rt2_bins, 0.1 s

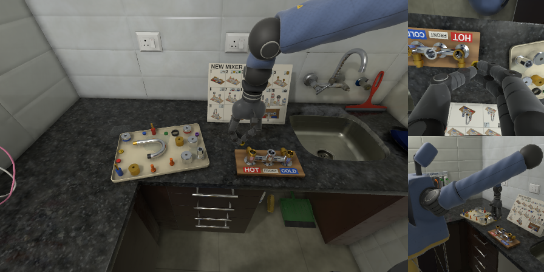R 608 -211 138, 1 1 -100, 14 99 1, 0, tips 0 -10 176, 15 11 179, -15 6 177. Base. Head -6 44. Camera 138 -14 619, 71 -7 -70, -10 -99 0

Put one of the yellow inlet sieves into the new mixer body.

0 123 107 131 128 129 126 255 128 128 128 128 128 128 128 128 128 128 128 128 128 128
